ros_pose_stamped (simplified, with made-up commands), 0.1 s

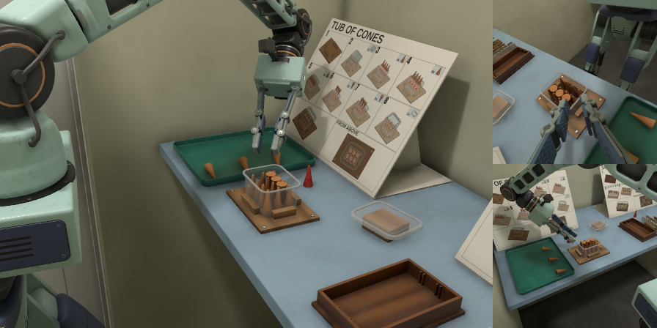R 449 194 97, -42 -64 -64, -83 55 -1, 23. Camera 128 -667 476, 28 86 -42, 95 -31 0
pose: {position: {x: 0.4485, y: 0.1943, z: 0.0972}, orientation: {x: 0.428, y: -0.799, z: 0.203, w: 0.371}}
gripper: {position: 0.0228}

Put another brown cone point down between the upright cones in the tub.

pose: {position: {x: 0.4503, y: 0.2050, z: 0.0963}, orientation: {x: 0.318, y: -0.873, z: 0.127, w: 0.348}}
